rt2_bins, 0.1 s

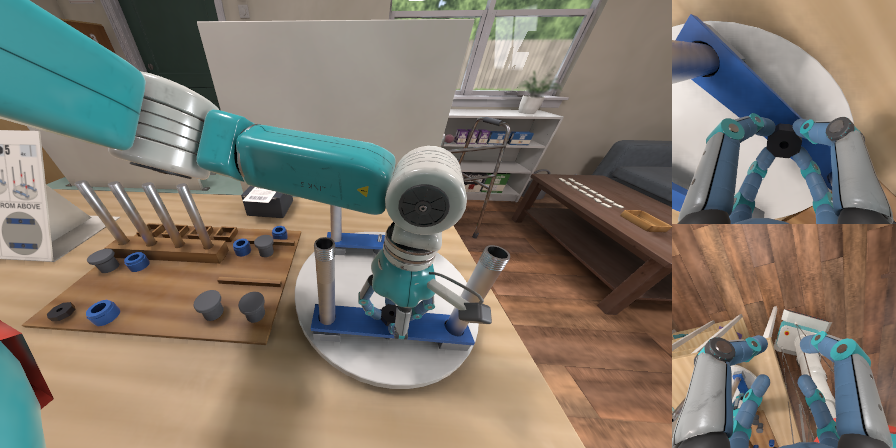R 299 -401 1191, 0 0 -100, -87 49 0, 46, tips 0 -30 123, 30 0 123, 0 30 123, -30 0 123. L 364 79 859, 0 0 -100, -89 -46 0, 28, tips 0 21 122, 21 0 122, 0 -21 122, -21 0 122. Base. Head 32 36. Camera 150 46 1174, 69 43 -59, 53 -85 0

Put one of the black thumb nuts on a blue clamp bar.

0 128 128 128 128 128 128 161 128 128 128 128 128 128 128 128 128 128 128 128 128 128 127 128 128 128 228 128 128 128 128 128 128 128 128 128 128 128 128 128 128 128 128 128
